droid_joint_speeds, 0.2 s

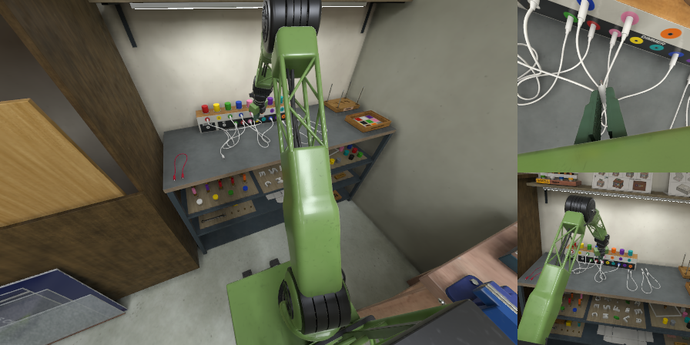R joints 10 39 92 12 30 -49, 977 -137 112, 34 4 -94, 47 -87 13, 10. Torso joints 584. Base. Camera 17 168 648, 67 -23 -71, -32 -95 0

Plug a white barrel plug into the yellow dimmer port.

[0.10, 0.12, -0.12, 0.01, -0.34, 1.17, 1.00, -0.001, 0.000, 0.000, 0.00]
